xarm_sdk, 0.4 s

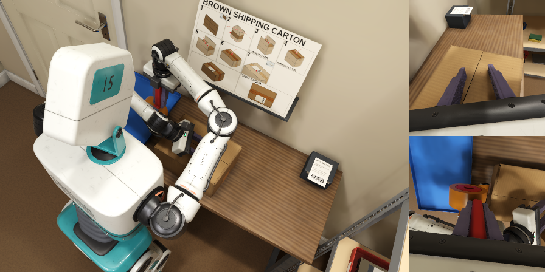R 401 117 276, -5 5 -100, 9 -99 -5, 22. L 414 -134 151, 39 -70 -60, -87 -49 0, 50. Base. Camera -166 -428 1293, 46 27 -84, 62 -78 9
right.set_servo_cartesian([401.0, 117.3, 276.3, -177.0, 2.6, 5.5])
right.set_gripper_position(145)
left.set_servo_cartesian([414.0, -134.2, 151.0, 180.0, -53.1, -60.4])
left.set_gripper_position(334)
base.move(0.0, 0.0, 0.0)

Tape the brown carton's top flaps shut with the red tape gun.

right.set_servo_cartesian([402.4, 111.6, 275.3, -176.9, 3.1, 5.5])
right.set_gripper_position(0)
left.set_servo_cartesian([413.1, -131.7, 141.2, 179.8, -51.7, -60.4])
